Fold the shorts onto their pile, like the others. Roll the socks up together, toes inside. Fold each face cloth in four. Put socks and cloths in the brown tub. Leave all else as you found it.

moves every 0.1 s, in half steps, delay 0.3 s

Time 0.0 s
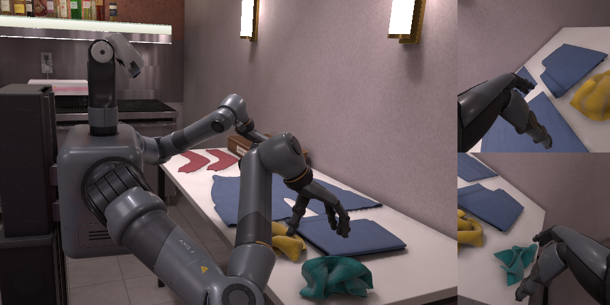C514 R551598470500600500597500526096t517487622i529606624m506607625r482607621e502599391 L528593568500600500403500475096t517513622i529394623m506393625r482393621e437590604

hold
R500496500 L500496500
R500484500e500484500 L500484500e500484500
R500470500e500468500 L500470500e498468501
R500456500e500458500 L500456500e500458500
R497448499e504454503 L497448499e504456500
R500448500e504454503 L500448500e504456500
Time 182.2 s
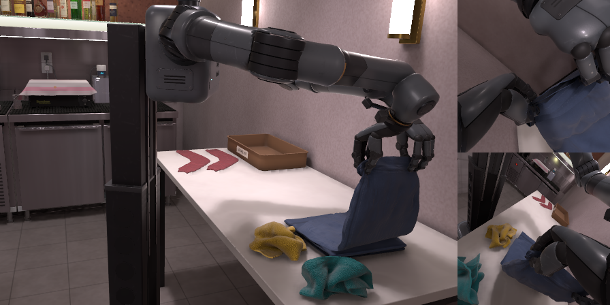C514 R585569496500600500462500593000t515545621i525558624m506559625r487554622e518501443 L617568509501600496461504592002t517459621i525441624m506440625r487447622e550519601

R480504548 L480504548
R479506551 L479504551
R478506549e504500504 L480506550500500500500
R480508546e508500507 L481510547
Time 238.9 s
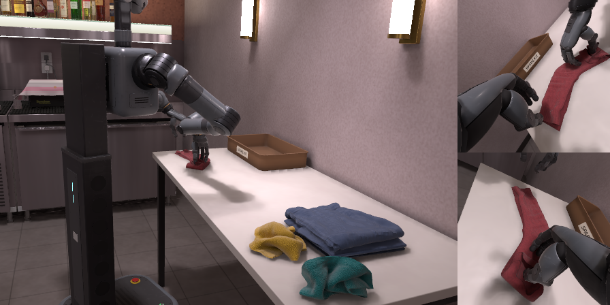C514 R467632725496598483522517596040t517519623i526575625m506575625r485575621e498565626 L440612777509600499401509505028t517475624i526431625m506431624r485431621e332531764

hold
hold
hold
R500488496504500498500i500499500m500499500r500499500
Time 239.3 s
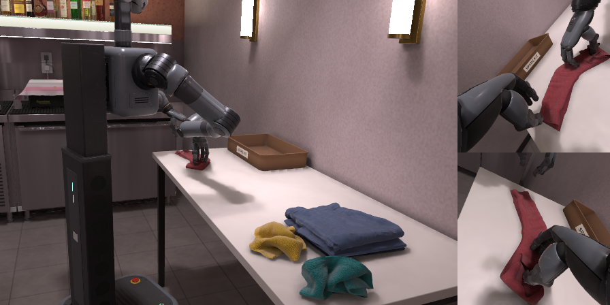C514 R467632726497599490522511597048t517515623i526579625m506579625r485579621e497565624 L440612777509600499401509505028t517475624i526431625m506431624r485431621e332531764

R501478493505502497500t500502500i500499500m500499500r500498500
R499478489506502499500t500501500r500499500
R498484487508502498500t500502500i500498500m500498500r500498500
R499494480512502496500t500504500i500498500r500495500
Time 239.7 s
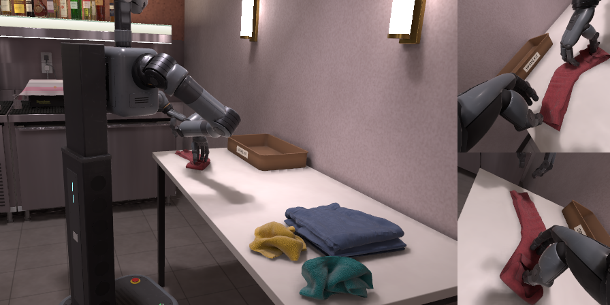C514 R467630725498600491523509597048t517515623i526579625m506579625r485579621e498565624 L440612777509600499401509505028t517475624i526431625m506431624r485431621e332531764

R494498474516502496500t500502500m500498500r500498500
R492502466516504496500t500505500i500498500
R488502463518504495500t501510498i500494499m500497499r500500499
R490502467518504495500t500501500i500499500m500499500r500498500
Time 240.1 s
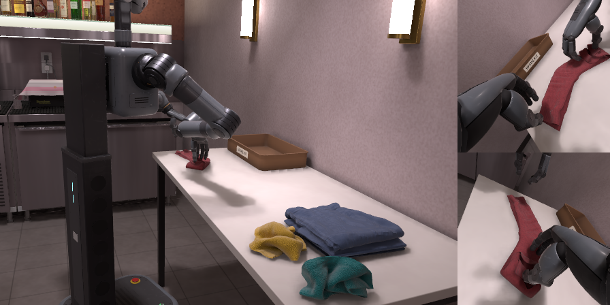C514 R467628722500600499524501597043t517518623i526577625m506577625r485575621e498566618 L440612777509600499401509505028t517475624i526431625m506431624r485431621e332531764

R492502475516502496500t500505500i500496500m500497500r501494500
R495506485513502495500t499496501i500501501m500499501r500499500
R500510491510502497500t500498500i500499500m500498500r500499500
R499512494510502497500t500497500r500501500
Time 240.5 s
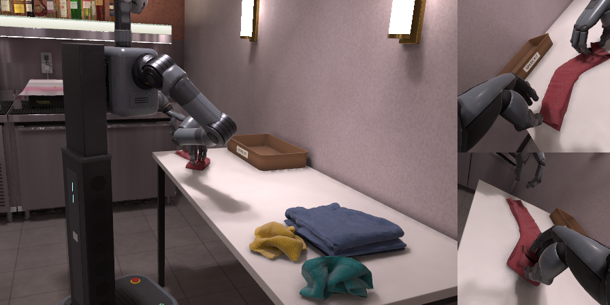C514 R465628715503599512527488596035t517523623i526573624m506575624r485574621e494569606 L440612777509600499401509505028t517475624i526431625m506431624r485431621e332531764

R499516494510502497500t500499500r500499500e488508486
R498520496510502497500t500504500i500497500m500499500r500495500e487510488
R499520498508500498500t500501500i500499500m500499500r500499500e483512488
R499512498t500505500i500497500m500498500r500496500e487508491
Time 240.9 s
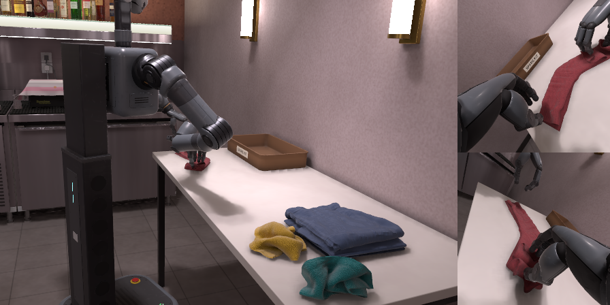C514 R464630714506598520528479594036t517521623i526573624m506573624r485573621e490571600 L440612777509600499401509505028t517475624i526431625m506431624r485431621e332531764

R499504498502500499500t500499500i500501500m500499500r500502500e496502496
hold
Rt500496500i500501500
Rt500496501
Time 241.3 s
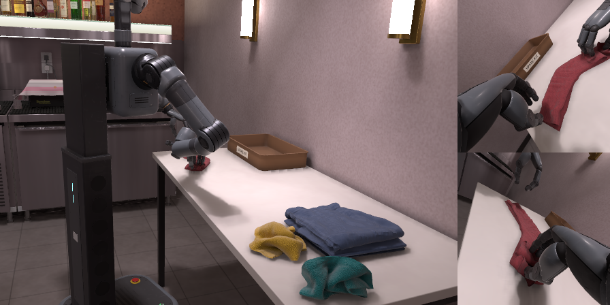C514 R464633713507597524528475593032t517524623i526571624m506572624r485570621e487573598 L440612777509600499401509505028t517475624i526431625m506431624r485431621e332531764

R502502499498500501500
R504500503487502505500
R504498507472502507500
R504496507465500511500
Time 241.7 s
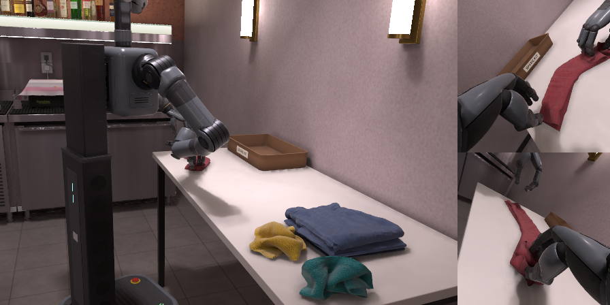C514 R464633713508597525528474593032t517523623i526572624m506571624r485571621e487573597 L440612777509600499401509505028t517475624i526431625m506431624r485431621e332531764

R503494505465498511500t500499500i500499500
R501492506465498511500t500501500
R500492504467500510500i500501500m500501500r500501500
R500492504469500509500i500501500
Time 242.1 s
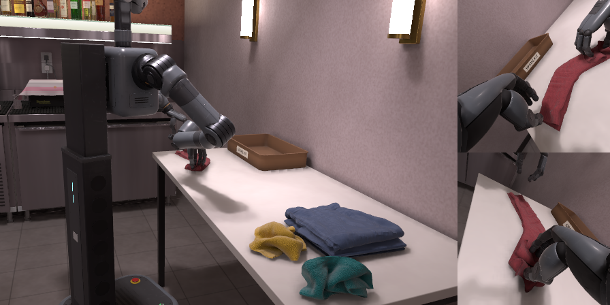C514 R465632714501600505529495595035t517521624i526572624m506571624r485571621e492570605 L440612777509600499401509505028t517475624i526431625m506431624r485431621e332531764

R502492504471500508500t500498499i500503500m500502500r500503500
R501490502475500508500t500497500i500503500m500503500e514480542
R499490498479500506500t500498500i500502500m500502500
R498494496484500504500t500496500i500504500m500504500r500504500
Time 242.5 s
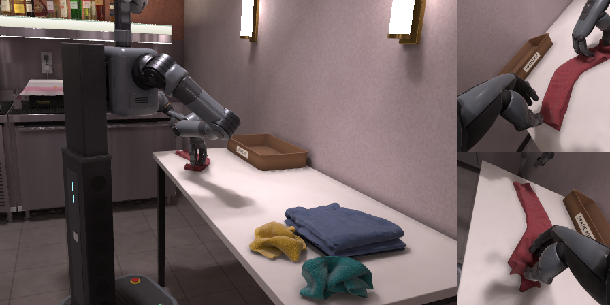C514 R464631714494598481528520594034t517522624i526572625m506572624r485572621e497566617 L440612777509600499401509505028t517475624i526431625m506431624r485431621e332531764

R498496496490500503500t500498500i500502500m500502500r500502500
R499498494498500501500t500494500i501506500m500505500r499506500
R498500492504500500500t500498500i500502500m500502500r500502500
R497500490508500498500t500493500i501506500m500506500r499506500
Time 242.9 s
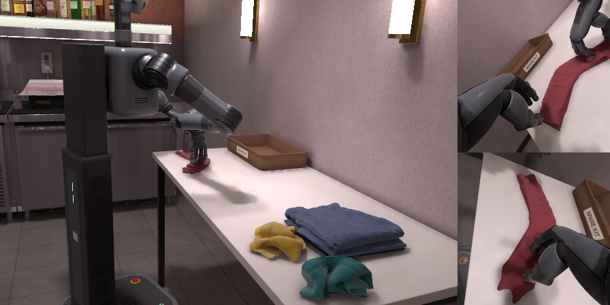C514 R464629713490594467527534590041t517518624i526576625m506576625r485576621e499563624 L440612777509600499401509505028t517475624i526431625m506431624r485431621e332531764

R497500490510500497500t500498500i500501500m500502500r500501500
R496500493510500497500t500493500i501506500m500507500r499507500
R498502492510500497500t500498500i500502500m500502500r500502500
R498502492510500497500t500493500i501507500m500507500r499507500
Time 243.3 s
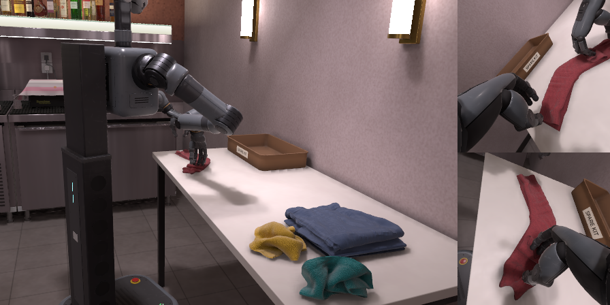C514 R464629712491595470527531591051t516513624i527580625m506581625r484581621e499563622 L440612777509600499401509505028t517475624i526431625m506431624r485431621e332531764

R497502490512502496500t500498500i500502500m500501500r500501500
R497504490517502494500t500494500i501506500m500505500r500505500
R496508491523500493500t500498500i500502500m500502500r500502500
R497510490525500492500t500496500i500504500m500505500r500505500
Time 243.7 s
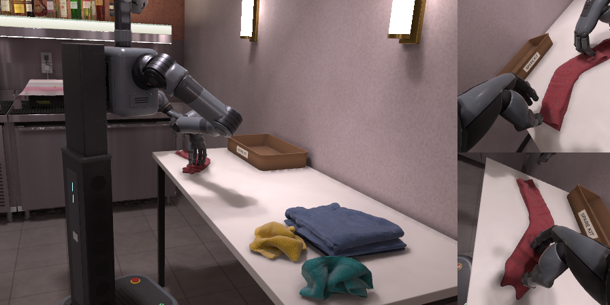C514 R463629710493597478528523593061t516508624i527585625m506586625r484586621e499564617 L440612777509600499401509505028t517475624i526431625m506431624r485431621e332531764

R498512492525500492500m500502500r500502500
R497512495523500493500
R498512496521500494500t501500500i500499500m500499500
R499510498521500494500i500499500
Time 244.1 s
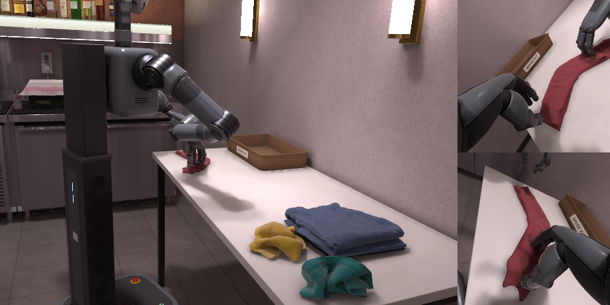C514 R463631709499600494530506595069t516504624i527589625m506590625r484590621e496567609 L440612777509600499401509505028t517475624i526431625m506431624r485431621e332531764

R500508500521500494500
R500504500514500497500
Rt500501500
R502504499
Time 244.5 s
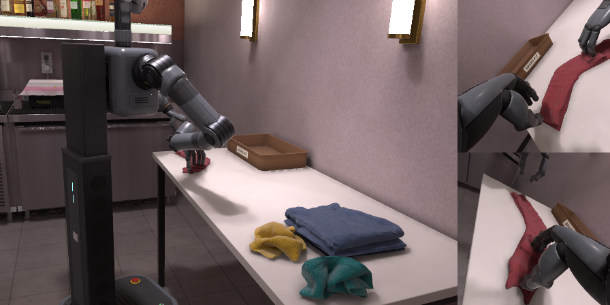C514 R463633709504599511529488595069t517504624i527589625m506589625r484590621e492570601 L440612777509600499401509505028t517475624i526431625m506431624r485431621e332531764

hold
R502504499502500499500t500501500i500501500m500501500
R502500499511500495500e494502487
R501496497519500493500t500499500i500502500m500502500r500501500
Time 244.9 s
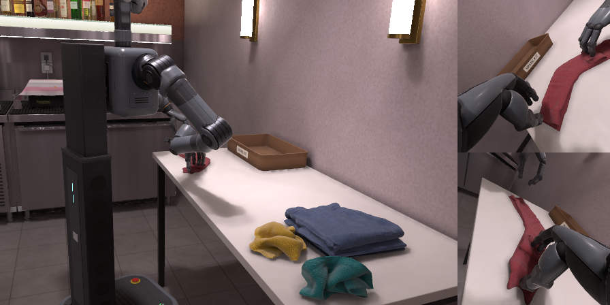C514 R463633709504599515529484594070t517503624i527589625m506589625r484590621e490571598 L440612777509600499401509505028t517475624i526431625m506431624r485431621e332531764

R500494496523500493500
R500494496525500492500m500501500
R499492494525500492500
R499492494525500492500t500501500i500499500r500498500
